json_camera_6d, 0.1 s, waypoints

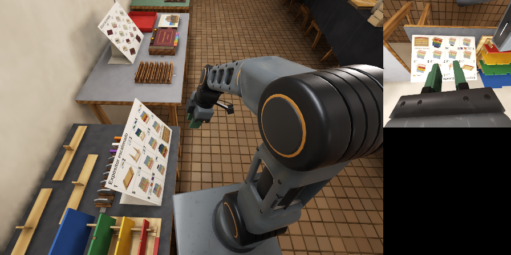R 7 -22 627, -31 60 73, 19 80 -57, 27. Base. Camera 848, 0 -58 -81
{"arm": {"position": [0.007, -0.022, 0.627], "rotation": [0.932, 0.034, 0.360, 0.193, 0.796, -0.574], "gripper": 0.027}, "base": [0.000, 0.000, 0.000]}

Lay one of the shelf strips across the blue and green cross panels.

{"arm": {"position": [0.008, -0.023, 0.627], "rotation": [0.931, 0.036, 0.363, 0.192, 0.797, -0.573], "gripper": 0.027}, "base": [0.000, 0.000, 0.000]}
